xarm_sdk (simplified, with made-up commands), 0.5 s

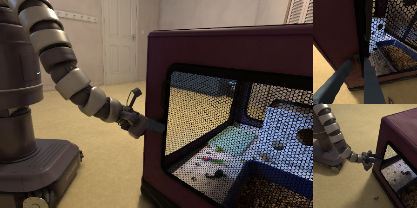R 732 -176 458, 73 51 -46, 63 -77 13, 45. Camera 687 -844 759, 3 96 -29, 100 -2 5
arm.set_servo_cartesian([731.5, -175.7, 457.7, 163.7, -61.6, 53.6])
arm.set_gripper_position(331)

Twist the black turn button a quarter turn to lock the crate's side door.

arm.set_servo_cartesian([719.6, -167.5, 459.0, 176.2, -70.5, 31.2])
arm.set_gripper_position(97)
